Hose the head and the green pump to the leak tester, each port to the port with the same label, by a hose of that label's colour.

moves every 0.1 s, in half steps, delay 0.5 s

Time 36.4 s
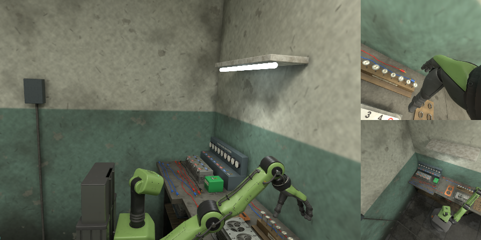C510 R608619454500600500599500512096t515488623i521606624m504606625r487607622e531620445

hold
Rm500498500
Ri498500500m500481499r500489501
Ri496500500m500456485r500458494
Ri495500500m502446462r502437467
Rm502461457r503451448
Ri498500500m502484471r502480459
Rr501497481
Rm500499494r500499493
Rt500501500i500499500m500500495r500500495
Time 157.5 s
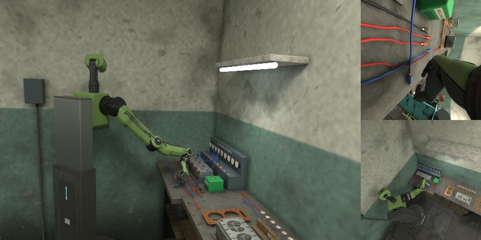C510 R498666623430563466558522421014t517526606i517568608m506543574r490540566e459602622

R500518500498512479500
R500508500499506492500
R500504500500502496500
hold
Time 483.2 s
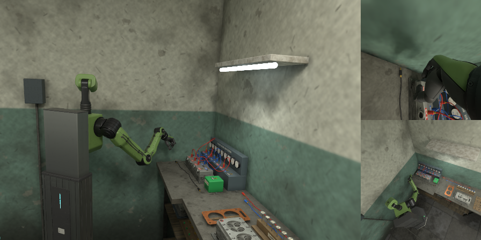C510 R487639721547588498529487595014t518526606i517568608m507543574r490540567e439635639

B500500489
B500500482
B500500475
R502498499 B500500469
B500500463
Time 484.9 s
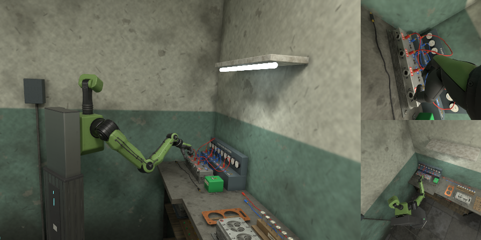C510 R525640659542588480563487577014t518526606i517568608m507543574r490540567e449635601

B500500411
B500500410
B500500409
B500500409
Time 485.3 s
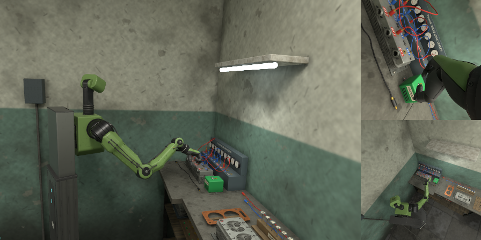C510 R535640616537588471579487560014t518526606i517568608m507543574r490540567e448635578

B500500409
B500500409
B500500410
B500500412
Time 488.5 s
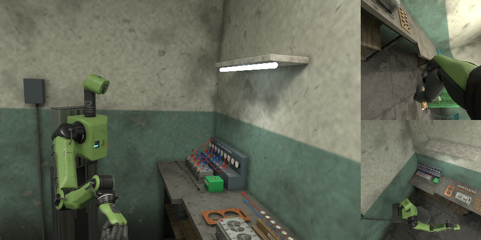C510 R451639421487588455585487449014t518526606i517568608m507543574r490540567e384635488

B568500500
B564500499
B557500499
B549500499
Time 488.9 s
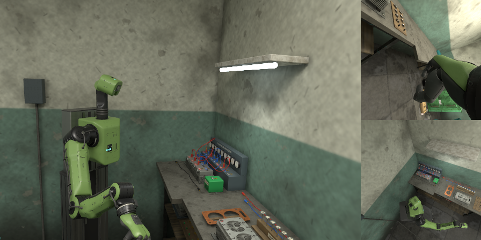C510 R474640405486589455585487448014t518526606i517568608m507543574r490540567e407635473

B540500500
B529500500
B517500500
B507500501
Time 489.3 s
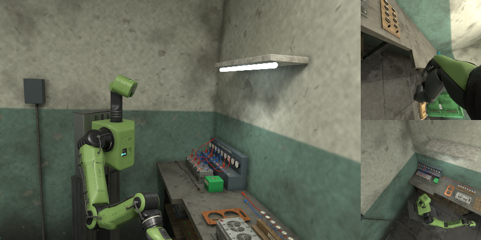C510 R496640391486589456585487448014t518526606i517568608m507543574r490540567e429635458

B501500506
B499500515
B499500526
R504500500 B500500536
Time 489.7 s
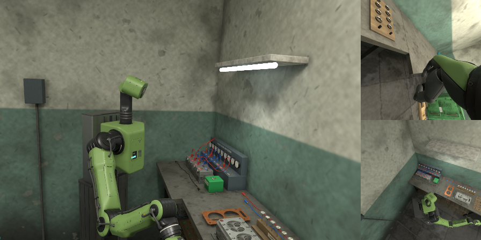C510 R507640383486589456585487448014t518526606i517568607m507543574r490540567e439635451

B500500546
B500500554
R501500502 B500500561
R501500504500500500500 B500500567
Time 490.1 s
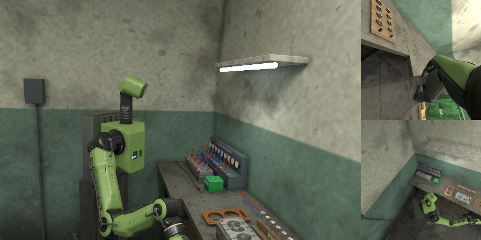C510 R513640387488589455586487451014t518526606i517568607m507543574r490540567e443635452

B500500574
B500500579
B500500582
B500500584
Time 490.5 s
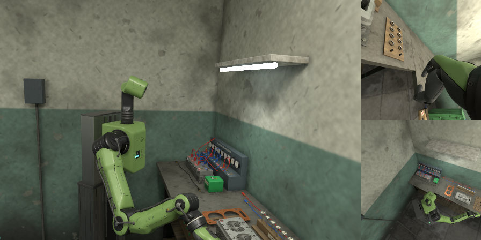C510 R536640402495589454593487465014t518526606i517568608m507543574r490540567e457635456

B500500587
R501500502 B500500587
B500500586
B500500583
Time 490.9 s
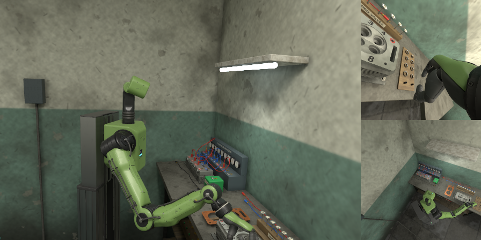C510 R565640431505589454598487486014t518526606i517568608m507543574r490540567e477635467

B500500580
B500500576
B500500570
B500500563
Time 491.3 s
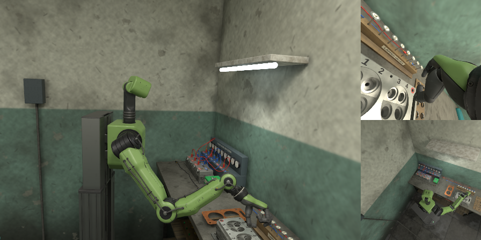C510 R590640470516589457599487510014t518526606i517568608m507543574r490540567e495635483

R500500500 B500500555
B500500548
R499500498 B500500539
B500500529
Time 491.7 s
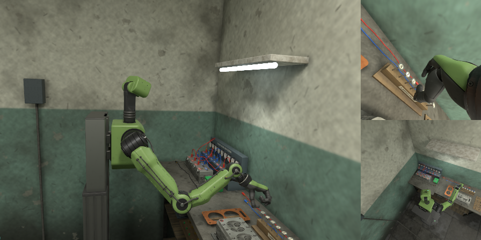C510 R603640509525589461594487531014t518526606i517568608m507543574r490540567e508635501

B500500519
R499498498
hold
R499500498
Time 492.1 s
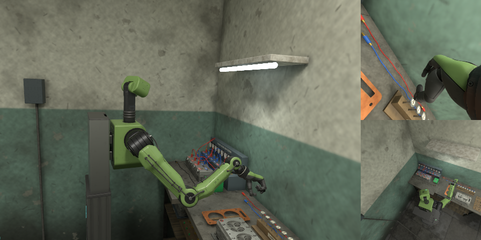C510 R607640535530589465589487544014t518526606i517568607m507543574r490540567e514635514

hold
hold
hold
R501510513510508504500
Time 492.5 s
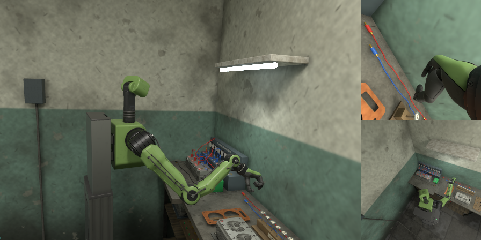C510 R607640541532589466587487547014t518526606i517568608m507543574r490540567e515635517

R500526528521514511500
R492552546532522515500
R486572557538526519500
R492572566542532520500
R506558571544536519500
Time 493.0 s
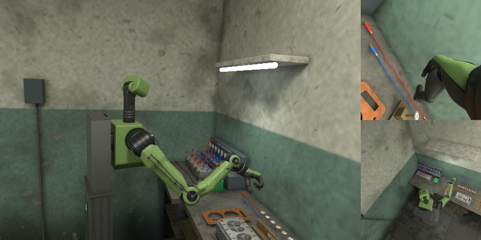C510 R607640541531589466587487547014t518526606i517568608m507543574r490540567e515635517

R521552574542536520500
R528556571537532518500
R521554548523520510500
R508546520510510504500
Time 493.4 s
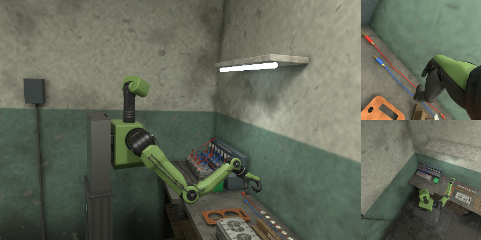C510 R605652551516597484595489529014t518526606i517568608m507543574r490540567e514636524

R499528503
R498512501502500499500
hold
hold
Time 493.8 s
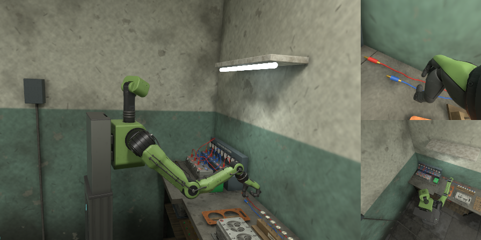C510 R608663567502600510600498503014t518526606i517568608m507543574r490540567e517632533

hold
hold
R495506519503498501500
R489514539505496502500
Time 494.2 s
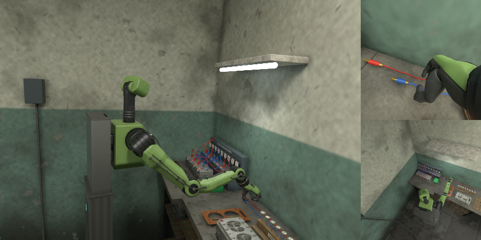C510 R609668568502599512600498501014t518526606i517568608m507543574r490540567e516632533

R485528549505494502500
R487536544505494502500
R490536530
R496526512
R493516503
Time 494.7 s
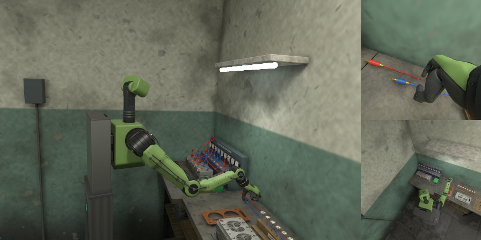C510 R608669570501599514600499502014t518526606i517568608m507543574r490540567e516633535

R487510501
R489506500500500500500
R496504500
hold
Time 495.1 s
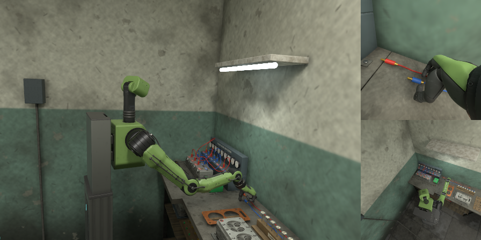C510 R606675578499599516600500505014t518526606i517568608m507543574r490540567e515633538

R500502500
hold
hold
hold
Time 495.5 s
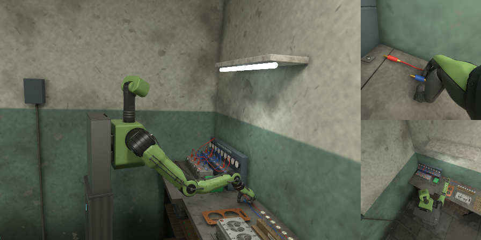C510 R604678578499599517600500505014t518526606i517568607m507543574r490540567e513635537

R501500497
R500500496t500504500i501496500
R500500496i501495500
Rt500504500
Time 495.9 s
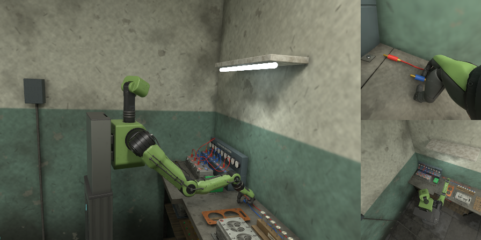C510 R604678578499599517600500505014t518526606i517568607m507543574r490540567e513635537

Ri500495500
Rt500502500i500495500
Rt500502500i500495500
Rt500503500i501495500
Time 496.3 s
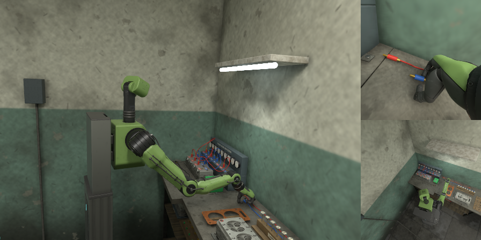C510 R604678577499599516600500505011t518528606i518565608m507543574r490540567e513635537

Rt501503498i501496498r500500499
Rt502513493i503488492m500500498r500500497
Rt502521486i504481485m500500497
Rt503523485i503479484m500500497r500500497
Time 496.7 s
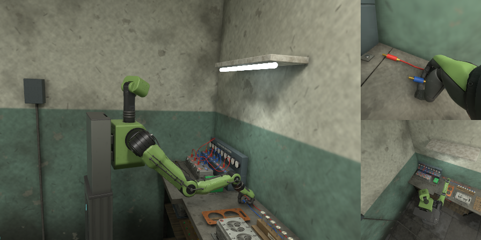C510 R604678577499599516600500505005t518531606i518560608m507543574r490540567e513635537

Rt503524486i501478485m500500497r500500497
Rm500500497r500500497
Rm500500497r500500497
Ri505477483m500500497r500501497
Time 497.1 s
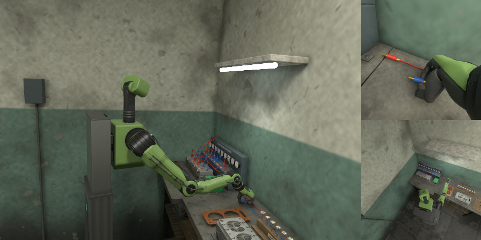C510 R604678577499599516600500505001t518534605i522557607m507543573r490540564e513635537

R500498500
R500492500t504523485m500500497r500501497
R500482500
R500460500499496496500
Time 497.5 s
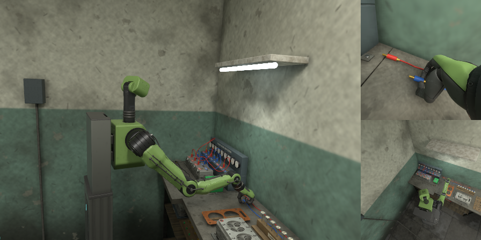C510 R604678577499599516600500505000t518535605i519557607m507543569r490540561e513635537

R497440499495492493500m500501498r500501499
R490426491487478484500
R480420487479466474500
R472428483472460466500
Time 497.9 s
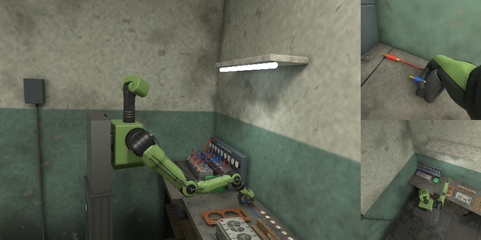C510 R604677577499599516600500505000t518535606i519557607m507544565r490542557e513635537

R469438482471460464500
R469436482468460463500
R467426483467462461500
R466422485467464461500
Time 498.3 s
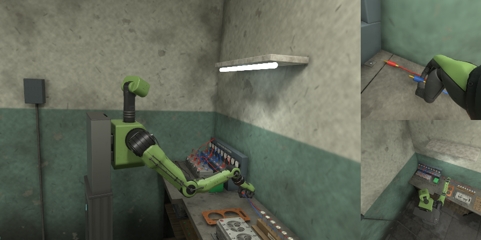C510 R603665576506599510599492515001t518535606i519557607m507544563r490543556e511637535

R467430487468468463500
R475446491473476470500
R483466494481484479500
R492484497489492489500
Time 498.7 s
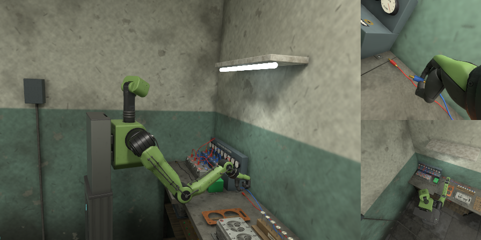C510 R598650571531595495585475546001t518535606i519557607m507544563r490543556e505643530

hold
hold
hold
hold
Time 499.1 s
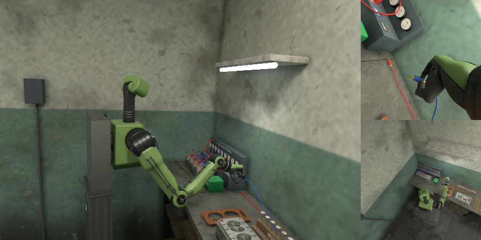C510 R593637568555582485567468567001t518535606i519557607m507544563r490543556e501646528

B500500503
B501500514
B503500531
R500500504 B505500548
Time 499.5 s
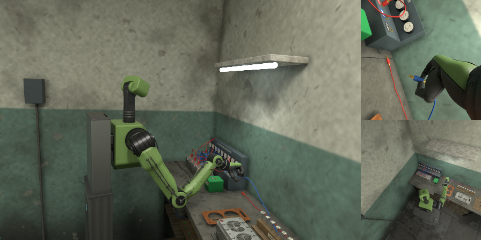C510 R593636568558580484564468570001t519535606i519557607m507544563r490543556e500646528

B506500561
R500500504500500500500 B507500569
B507500570
B507500565
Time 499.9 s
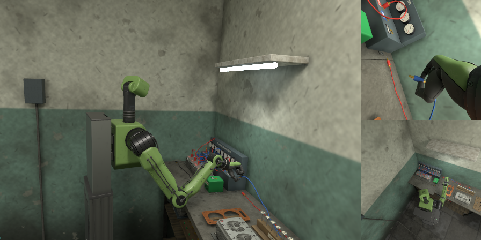C510 R592636574558580486562468572001t519535606i519557607m507544563r490543556e501646531

B506500554
B504500540
B502500521
R500498496
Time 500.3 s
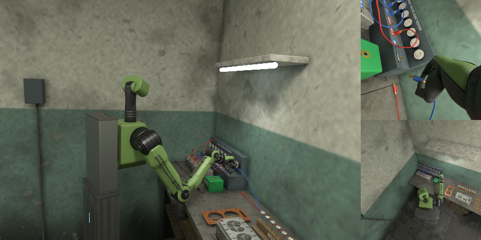C510 R587636608559580497547468582001t519535606i519557607m507544563r490543556e506646548

hold
hold
hold
hold
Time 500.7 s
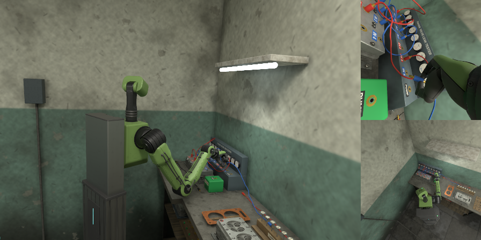C510 R580636629559580504537468587001t519535606i519557607m507544563r490543556e507646559

hold
R499488496494494490500
R495484498486486480500
R490504508474476474500
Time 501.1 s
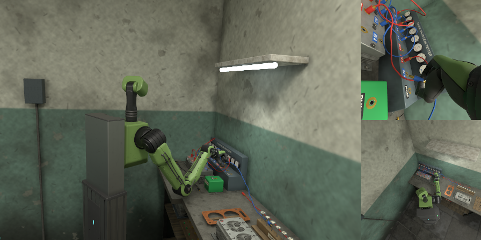C510 R580636628559580504537468587001t519535606i519557607m507544563r490543556e507646559

R492530523465470471500
R510526537461468466500
R532506548464470463500
R545494553467472459500
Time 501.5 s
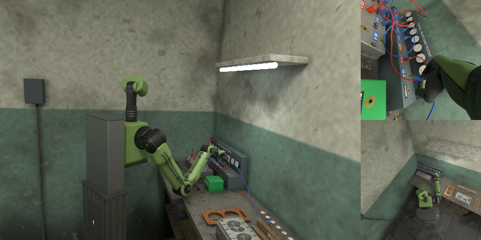C510 R580634627564576503531470590001t519535606i519557607m507544563r490543556e506647559

R544500551469474459500
R532514537479480468500
R517526521488490481500
R506524509495496493500
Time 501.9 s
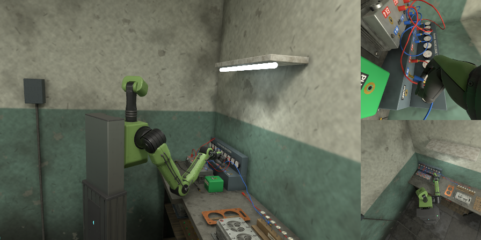C510 R583637634580560501506489599001t519535606i519557607m507544563r490543556e504646563

hold
hold
R498500501
hold
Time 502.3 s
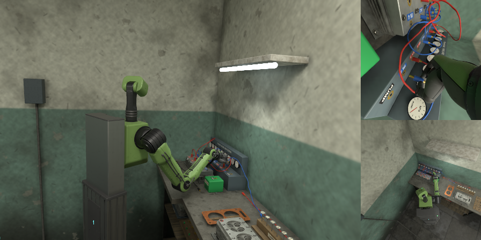C510 R590638642591541505492506600001t519535606i519557607m507544563r490543556e505644568

R500500500499500498500
Rt502523485m500501500
hold
R501500502
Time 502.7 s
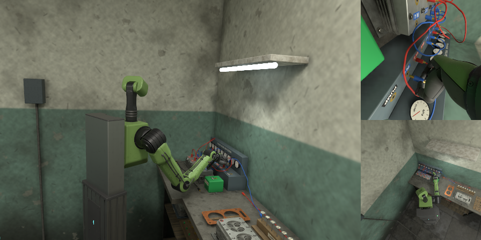C510 R590640642591541505492507599001t519535606i519557607m507544563r490543556e505644567

R508504510502500495500
R517508517507498491500
R515512516505498491500
R507510506
R501506502
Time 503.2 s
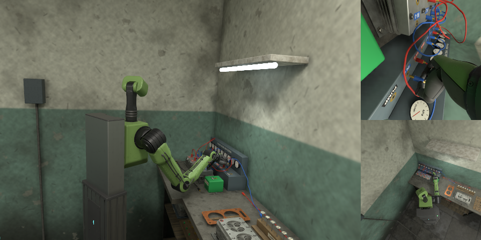C510 R591640642591540505491507599001t519535606i519557607m507545563r490543556e505644567

R497506499
hold
hold
R500504500
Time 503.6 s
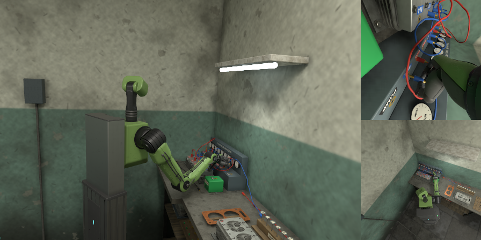C510 R593641645593536507491505599001t519535606i519557607m507545563r490543556e505644568

hold
hold
R498504501
hold
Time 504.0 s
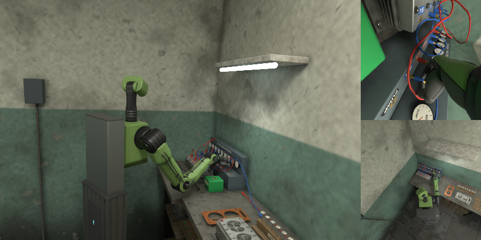C510 R593642645593535507491504599001t518535606i519557607m507545563r490543556e505644568

R495504498
R493504494
R491506493
R491506495501500502500
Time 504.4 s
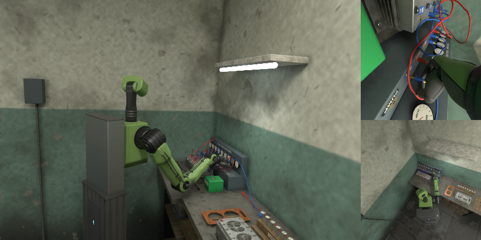C510 R593642645593536507491504599001t518535606i519557607m507545563r490543556e505644568

R494502496507502506500t503525483i506476482
R496502495511506511500
R498502494513506512500
R496502495513506512500
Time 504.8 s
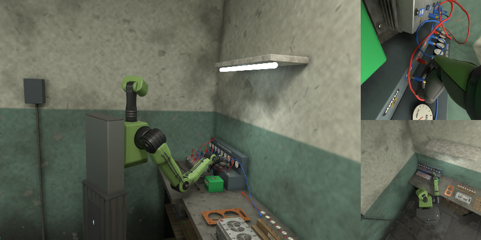C510 R592643644593536507491504599001t518535606i519557607m507545563r490543556e504645567

R497502497508504510500
R497504499
hold
R498502501500500500500
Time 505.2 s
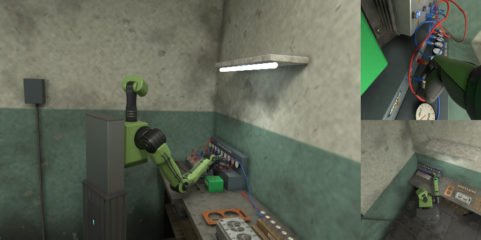C510 R591643643591540507494497600001t518535606i519557608m507545563r490543556e503646566

hold
hold
R497506499500502511500t504527480i506474480
R498510501498506518500
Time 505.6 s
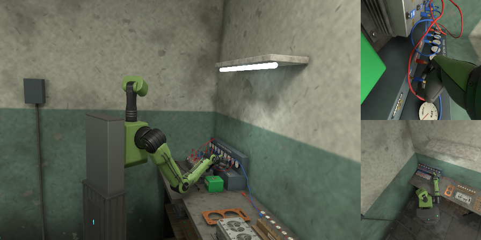C510 R591643643590544507496493600001t518535606i518557608m507545563r490543556e504646566

R498514501502506516500i506473479
R497520499506504509500t505527479
R497524497510502503500
R497526497511502500500
R499532496510502503500
R500536496510502503500
